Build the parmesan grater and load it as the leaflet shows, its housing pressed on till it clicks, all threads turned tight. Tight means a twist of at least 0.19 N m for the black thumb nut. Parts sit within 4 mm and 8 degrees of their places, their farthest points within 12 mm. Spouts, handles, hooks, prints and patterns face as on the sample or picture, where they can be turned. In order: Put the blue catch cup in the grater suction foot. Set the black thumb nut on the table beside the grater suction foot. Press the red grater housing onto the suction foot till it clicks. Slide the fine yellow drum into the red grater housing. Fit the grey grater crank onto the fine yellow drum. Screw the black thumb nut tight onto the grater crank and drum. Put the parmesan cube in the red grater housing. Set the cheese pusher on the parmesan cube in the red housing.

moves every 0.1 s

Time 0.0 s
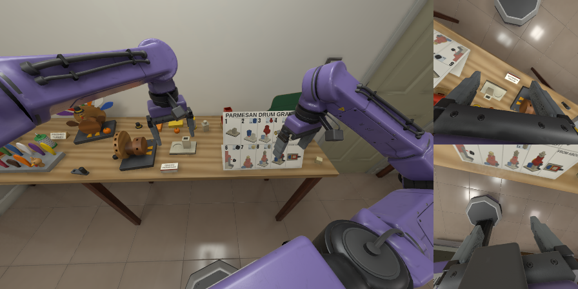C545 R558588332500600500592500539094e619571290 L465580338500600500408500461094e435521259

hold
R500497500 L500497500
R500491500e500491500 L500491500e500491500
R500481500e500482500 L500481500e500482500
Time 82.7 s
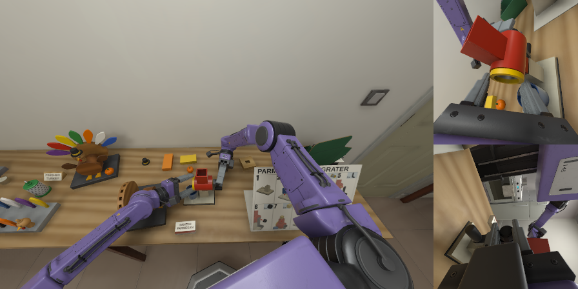C545 R501644332477523405500403477027e541572331 L472645336569538562503584446059e385618233

L501500500505501501500
hold
hold
hold
R500500501504500500512 L501501499496501500500
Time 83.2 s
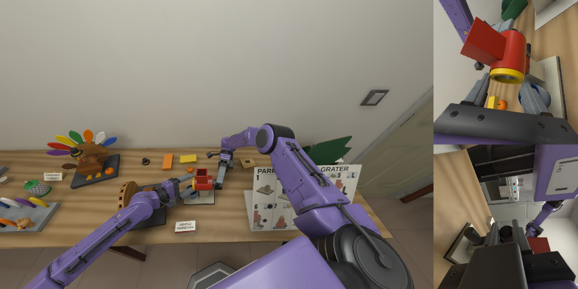C545 R501644332477518404500402481027e541575331 L472645336569536563502586449059e385619233

R500500501510501501500 L501501499491501500500
R500501500523500501500 L501502499479501500500e499490516
R500502500535500501500 L501503498468500499500
R501503501544500501500 L501503497459500499500
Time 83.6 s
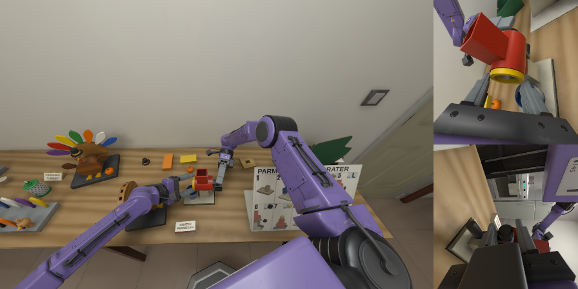C545 R500644332476535409501407464039e539564330 L472645336570546555502575434059e385616237

R502504504548500501500 L501503496455500499500e506476539
R503505505550500501500 L501503496454500499500e510476541
R503504506551499501500 L501502496454500500500e515477542
R504503506551500500500 L501502495454500500500e519478542
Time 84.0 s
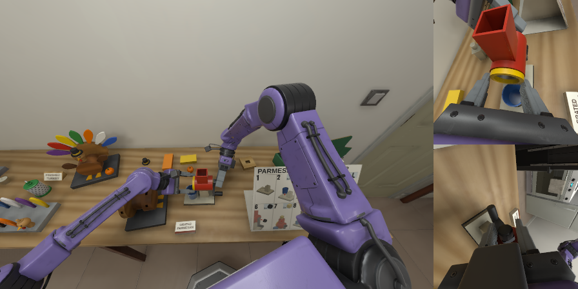C545 R500645332475575439502437422039e534538318 L472646335571565527503536407059e387608250

R504501506549500500500 L501501495455500500500e524479542
R504501505543500500500 L501501496460500499500e524483536
R504500504535499500461 L501500497468500500500e522487529
R503500502521500499500
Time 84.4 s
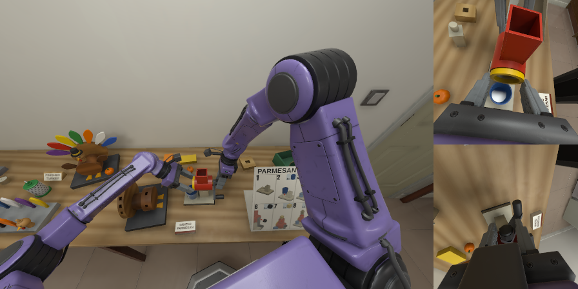C545 R500646334474594480503480402027e531522304 L472646334571570496503491400059e394602261

R501499501507500499500 L501501499494500500500
R501500499487500499500 L501501500513500501500
R500499498470500499500 L501501502529500501500
R500499497458500499500 L501501503541500501500e475517463
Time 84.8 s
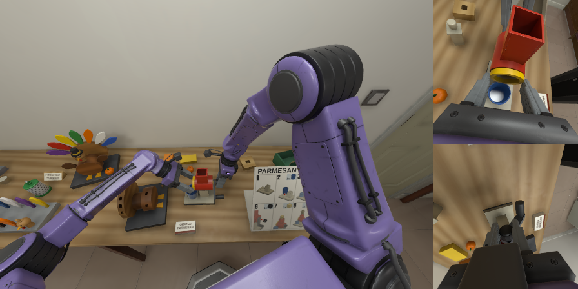C545 R501645334475594476503476403027e531523305 L472645334571571500504496400059e393602260

R500499497453501499500 L501501504546501501500
R500498496451500499500 L501500504548501501500e481527455
R501498497450500499500 L502499503549502501500e486528455
R501497497450500500500 L502499503550502501500
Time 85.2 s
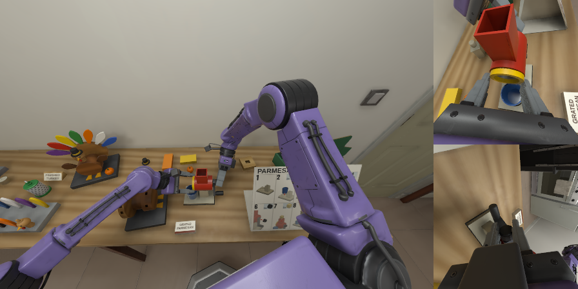C545 R500645333476570433501431428027e534541321 L471645335569564534504544410059e386609247

R501497498451500500500 L502498503549502501500e497530457
R501498499457500500500 L502498502543502501500
R502499500466499501513 L502498501534501501500
R502500501482500501500 L502499500519501501500
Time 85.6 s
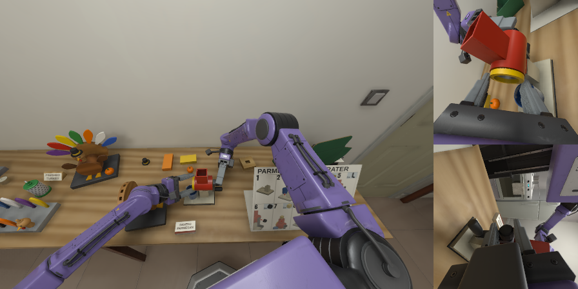C545 R500644332477531408500405468040e540566330 L472645336569542559503579439059e385617235

R503502501498500501500 L502500500504501500500
R501502501517500501500 L502502499485501500500
R500502501532500501500e484436484 L502502498470501500500e500484525
R500503502542500501500 L502503497460501499500
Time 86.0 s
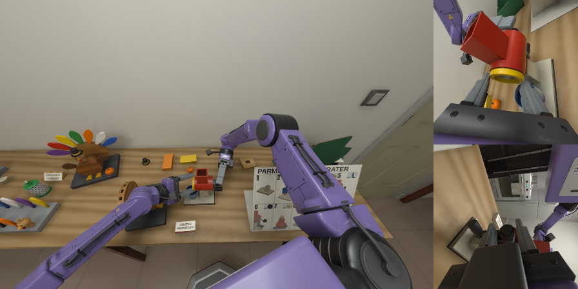C545 R500644332476538411501408461040e539562330 L472645336569546555503575434059e385616237

R502503503547500501500 L502503496456501499500
R504503505549500501500 L502502496455500499500e510476541
R504503506549499501500 L502502495454500499500e515477542
R504503506549499501500 L502501495454500499500e520479542
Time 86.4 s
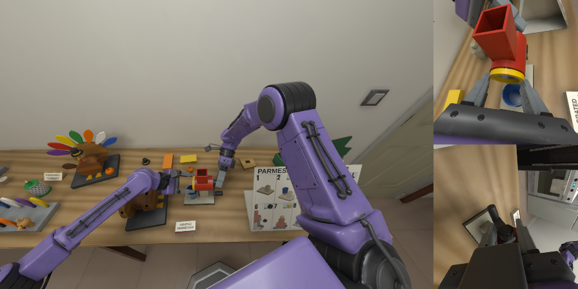C545 R500645333475576440502438421040e533537318 L472646335570566527503536407059e387608250

R503502505548500500500 L502501495455500499500e524480542
R503501504542500500500 L502501496460500499500e525484537
R504500503534500500461 L502500497468500500500
hold
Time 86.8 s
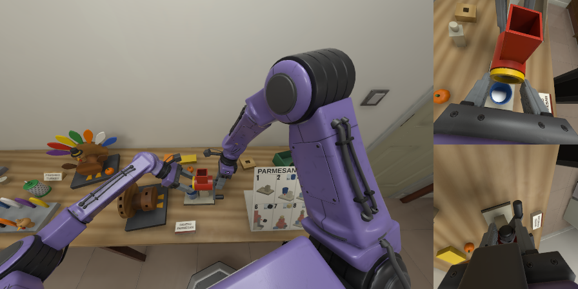C545 R500646334474595481503481402027e531522303 L472646334571570496503492400059e394602261

R503500501506500499500 L502501499494500500500
R502500499486500499500 L502501500513500501500
R502499498470500499500 L501501502529500501500e480512474
R501499497458500499500 L501501503541500501500
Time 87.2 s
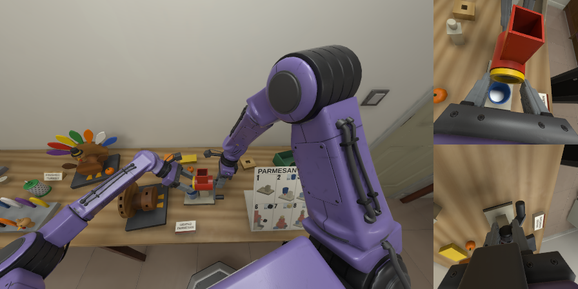C545 R500646334474594476503476403026e531523305 L472646334571571500504496400059e393602260

R502499497453500498500 L502501504546501501500e477524457
R502498497451500499500 L502500504548501501500e481526455
R502498497450500499500 L502499503549502501500e486528455
R502497498450499499500 L502499503550502501500
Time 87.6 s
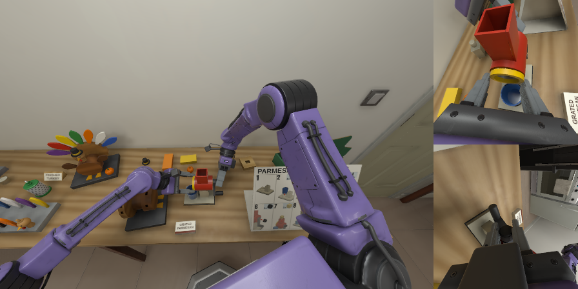C545 R500645333475570433501431428026e534541321 L472646335569563534505544410059e386609247

R502497498452499500500 L502498503549502502500e496529458
R502498499458499500500 L502498502543502502500
R503499500467499501513 L502498501535502502500
R503500501482499501500 L502499500520502502500
